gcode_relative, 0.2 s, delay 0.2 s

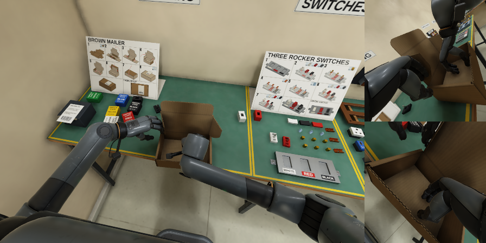R 455 48 843, -15 -7 -99, 95 28 -16, 32, tips 17 22 124, 26 70 124, 6 71 125, -15 72 121. L 490 192 929, 33 -36 -87, -53 69 -49, 33, tips 17 -22 124, 26 -72 125, 6 -70 124, -15 -72 121. Base. Head 10 52. Camera 120 12 1514, 61 11 -79, 17 -98 0

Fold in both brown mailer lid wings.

T1 G91 G1 X9.5 Y12.0 Z5.2 A0.0 B0.1 C-4.5 S41.9
T2 G91 G1 X-4.1 Y35.9 Z2.2 A0.2 B0.3 C-1.8 S33.2
T2 M100 (index) 0.2 1.3 -0.4
